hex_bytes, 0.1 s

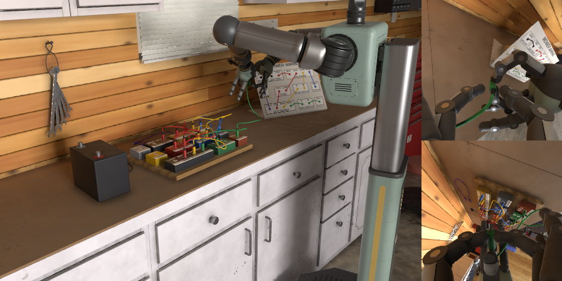R 173 422 1971, -66 64 -39, 73 44 -52, 5, tips 0 -13 128, 23 78 145, 0 10 129, -23 77 145. L 168 401 1951, 18 62 77, 65 -66 38, 21, tips 0 21 144, 23 -102 129, 0 -18 146, -23 -102 129. Base. Camera 658, -1 33 94, 100 2 0

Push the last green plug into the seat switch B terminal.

800800800800800800FFF800800800800800800800800800800800800800800800800800800E088008008008007FE7ED8007ED8068007F37F2800800800
